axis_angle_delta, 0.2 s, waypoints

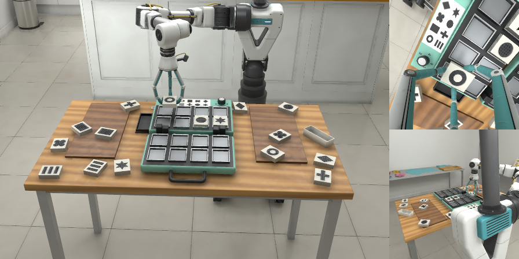R 614 -409 99, 1 1 -100, 100 4 1, 55, tips 0 -29 198, 32 17 199, -32 18 199. Base. Camera 2240 -232 976, -85 -4 -53, -5 100 0

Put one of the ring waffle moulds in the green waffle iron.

position: -0.9 -2.1 -1.1; rotation: -0.43 0.12 -0.90 1.7; gripper: 4.0; thumb: 0.0 1.1 -0.3; index: -2.2 -0.9 -0.5; middle: 2.3 -0.9 -0.5
base: 0.0 0.0 0.0
